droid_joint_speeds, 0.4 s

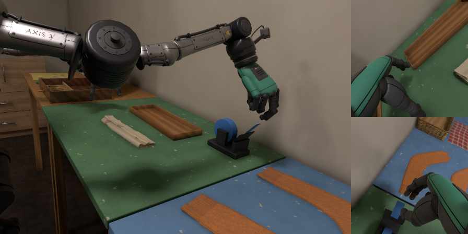R joints 83 21 -36 41 18 -89 96, 738 -354 946, 32 25 -91, 7 -97 -24, 26, tips 15 26 124, 24 67 125, 6 67 125, -10 40 66, -22 39 60. L joints 28 67 -31 124 36 -57 42, 514 242 858, 18 -2 -98, -97 16 -18, 96, tips 15 12 123, 24 -104 125, 6 -107 125, -10 -40 66, -22 -39 60. Torso joints 218. Base. Camera 166 -753 1120, 56 77 -31, 82 -56 8

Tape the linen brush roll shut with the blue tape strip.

[0.00, 0.00, 0.00, -0.01, 0.00, 0.01, 0.00, 0.72, 0.000, 0.000, 0.000, 0.000, 0.000, 0.000, 0.000, 0.000, 0.000, 0.000, 0.000, 0.000, 0.000, 0.000, 0.000, 0.00, -0.01, 0.00, 0.00, 0.00, -0.01, 0.00, 0.00, 0.000, 0.000, 0.000, 0.000, 0.000, 0.000, 0.000, 0.000, 0.000, 0.000, 0.000, 0.000, 0.000, 0.000, 0.000, 0.000, 0.046, 0.002, 0.010]
